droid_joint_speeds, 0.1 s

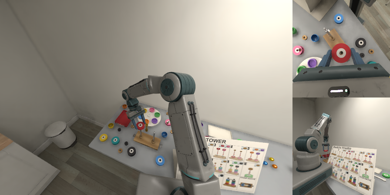R joints -17 43 30 93 -21 78 9, 430 260 172, -33 -33 -89, -71 71 0, 56. Torso joints 610. Base. Camera 8 162 780, 75 10 -65, 13 -99 0

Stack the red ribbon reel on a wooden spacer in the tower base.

[-0.01, 0.03, -0.01, -0.01, -0.01, -0.02, 0.00, 0.58, 0.000, 0.000, 0.000, 0.00]
